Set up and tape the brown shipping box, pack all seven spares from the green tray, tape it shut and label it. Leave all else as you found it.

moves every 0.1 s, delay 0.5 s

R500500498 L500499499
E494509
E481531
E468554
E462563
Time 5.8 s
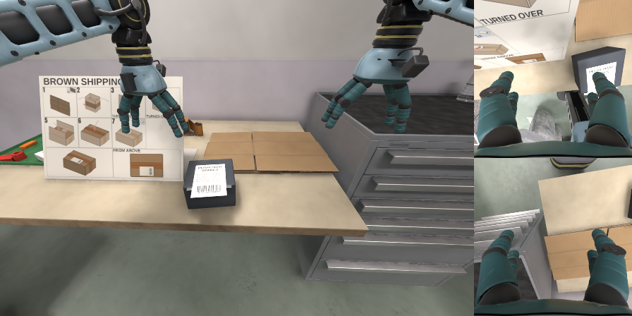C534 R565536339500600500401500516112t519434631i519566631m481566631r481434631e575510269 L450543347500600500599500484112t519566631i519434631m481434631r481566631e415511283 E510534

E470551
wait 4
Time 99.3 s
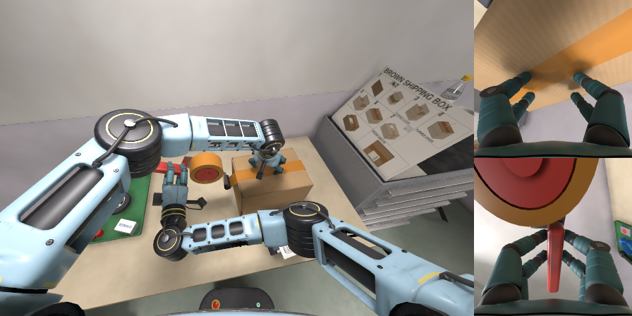C549 R450610332479500598457590491015t519488630i519519631m481517631r481486630e537597283 L526629352513594532408500538060t518538631i519461630m481462631r481538631e455553302 E500550

R503497501502500489500i499457471m499457469r499540471
Li500503501
R503499501t499524486i499455470m499457468r499540470 Lt501501501
R504504501
R504509501501500497500
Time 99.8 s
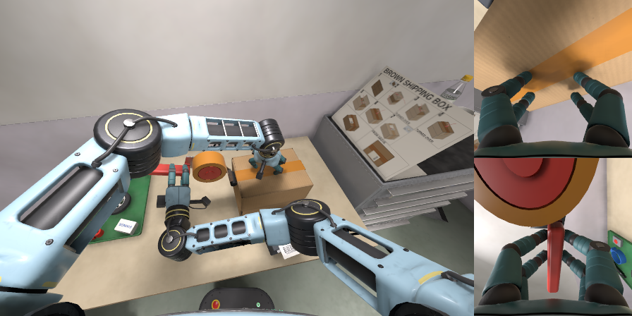C549 R452612332479500598471596494015t520488630i519519631m481517631r481486630e539597284 L527629352513594531408500538060t518538631i519461631m481462631r481538631e454553302 E500550

R504514502 Lt501502501i500504500
R504516502
R504516501 Li500505500
R504515501
R503511501 Lt501502500
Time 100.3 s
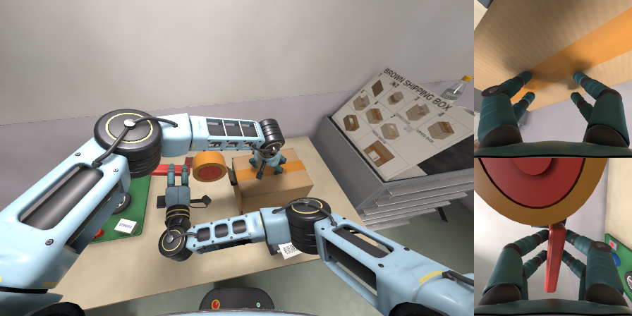C549 R452612332478500598477597495015t519489629i519520631m481517630r481485630e539596285 L527629352513594532408500538060t518537631i519461632m481462631r481538631e455553302 E500550

R503507502
R498501500499501502500 Lt501503500i500505500
R490495498498501509500t499523487i499455470m499458469
R488493497498500510500
Lt501501501i500504501
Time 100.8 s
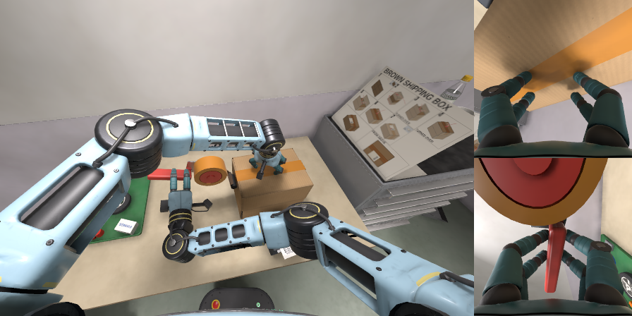C549 R452618332478500597476597495015t519489629i519520631m481517630r481485630e538598283 L527629352513594532408500538060t518538631i519461631m481462631r481538631e455553302 E500550

R496498499499500501500i499455469
R499499500
Lt501500501
hold
hold
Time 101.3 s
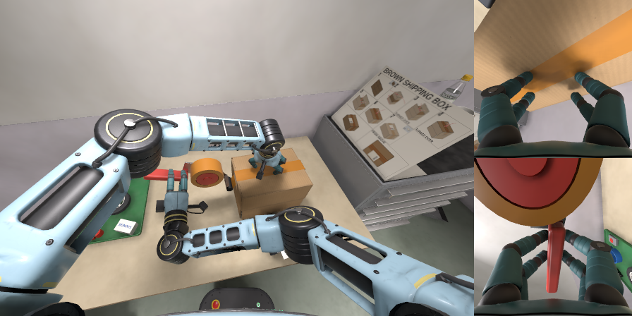C549 R449618331478500598467594493015t519488630i519520631m481517631r481486630e535598281 L526629352513594532408500538060t519539631i519463631m481462631r481538631e454553302 E500550

hold
R500500501
Lt501500500i500503501
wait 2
R502486501500500502500e503495507 L496487498503500499500e491486502
R504473501499500505500e507493511 L493465497506500498500t501500501e482471502
R505463501499500507500e510491513 L491442497509501496500
R505463498500500506500e509492511 L489430493510502495500t499499500i500499500
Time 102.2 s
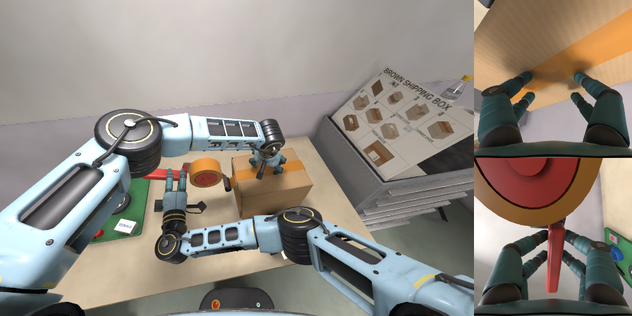C549 R448618331478500598466594492015t519488630i519519631m481517631r481486630e534598280 L527629352513594532408500538060t519539631i519462631m481462631r481538631e455553302 E500550

R505467497501500502500e507492509 L487424491513505493500i500497499
R505473498501500499500e506493508 L486420491515508492500
R505477500501500497500e505493508 L485419492517509491500
R506479501501500496500e505493508 L483419492517510491500
R511482502501500496500e510494508 L476424491516511491500
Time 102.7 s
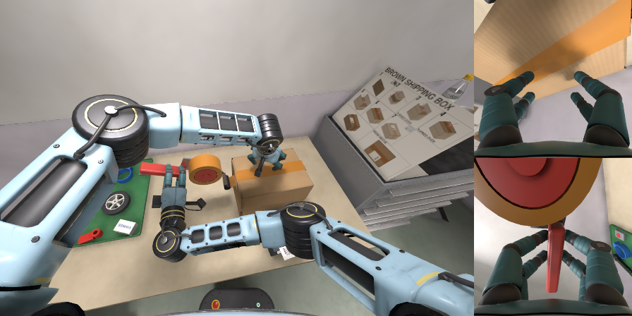C550 R449611331478501598461592490015t519488630i519519631m481517631r481486630e536596281 L525620350515592536408500539058t519539632i519465632m481462631r481538631e449545301 E500550

R519485503502501496500e517495509 L467430488515512492500
R530490505502501496500e528497510 L453442485513513492500
R540494507e538497511 L440452483510515493500
R546497509501500496500 L431458482509516493500
R549497510 L428463481507516493500
